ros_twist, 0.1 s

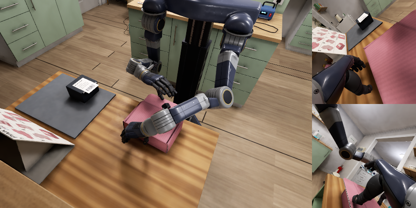R 389 22 1008, 30 73 -62, 23 57 79, 96, tips 19 -8 123, 22 106 124, 4 106 125, -13 107 121, -28 104 102. L 608 -15 915, 1 0 -100, -2 100 0, 58, tips 15 -10 125, 21 -83 125, 4 -83 125, -13 -84 121, -28 -86 109. Base. Camera 972 226 1609, -62 -28 -73, -44 90 4

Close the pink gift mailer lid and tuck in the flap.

right_twist: {linear: {x: -0.005, y: 0.000, z: -0.017}, angular: {x: 0.00, y: 0.00, z: 0.00}}
right_gripper: {position: 0.096}
right_thumb: {thumb_x: 0.000, thumb_y: 0.000, thumb_z: 0.000}
right_index: {index_x: 0.000, index_y: 0.000, index_z: 0.000}
right_middle: {middle_x: 0.000, middle_y: 0.000, middle_z: 0.000}
right_ring: {ring_x: 0.000, ring_y: 0.000, ring_z: 0.000}
right_little: {little_x: 0.000, little_y: 0.000, little_z: 0.000}
left_twist: {linear: {x: -0.014, y: -0.001, z: 0.001}, angular: {x: 0.00, y: 0.00, z: 0.00}}
left_gripper: {position: 0.058}
left_thumb: {thumb_x: 0.000, thumb_y: 0.000, thumb_z: 0.000}
left_index: {index_x: 0.000, index_y: 0.000, index_z: 0.000}
left_middle: {middle_x: 0.000, middle_y: 0.000, middle_z: 0.000}
left_ring: {ring_x: 0.000, ring_y: 0.000, ring_z: 0.000}
left_little: {little_x: 0.000, little_y: 0.000, little_z: 0.000}
cmd_vel: {linear: {x: 0.000, y: 0.000}, angular: {z: 0.00}}
